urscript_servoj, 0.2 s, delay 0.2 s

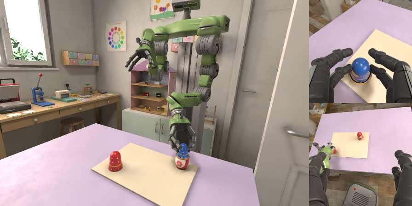R joints -22 -35 89 98 129 144 -139, 441 -24 428, 56 34 -75, 36 -92 -14, 126, tips 18 -74 147, 18 74 147, -18 74 147, -18 -74 147. L joints 0 -25 36 85 117 75 -54, 516 350 106, 52 60 -61, 75 -66 -1, 29, tips 18 22 147, 18 -22 147, -18 -23 147, -18 24 147. Torso joints 787. Base. Camera 1012 628 426, -71 -66 -24, -68 73 4
servoj([-0.3865, -0.6166, 1.5584, 1.7083, 2.2511, 2.5172, -2.4266]) # right
rq_move(0) # right
set_thumb([0.018, -0.074, 0.147]) # right
set_index([0.018, 0.074, 0.147]) # right
set_middle([-0.018, 0.074, 0.147]) # right
set_ring([-0.018, -0.074, 0.147]) # right
servoj([0.0026, -0.4324, 0.6318, 1.4818, 2.0411, 1.3029, -0.9464]) # left
rq_move(197) # left
set_thumb([0.018, 0.022, 0.147]) # left
set_index([0.018, -0.022, 0.147]) # left
set_middle([-0.018, -0.023, 0.147]) # left
set_ring([-0.018, 0.024, 0.147]) # left
set_torso([0.787])
set_base([0.000, 0.000, 0.0000])

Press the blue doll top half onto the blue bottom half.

servoj([0.0041, -0.4265, 0.6182, 1.4702, 2.0437, 1.2826, -0.9264]) # left
set_index([0.018, -0.023, 0.147]) # left
set_middle([-0.018, 0.000, 0.139]) # left
set_ring([-0.018, 0.000, 0.139]) # left
set_base([0.000, 0.000, -0.0001])
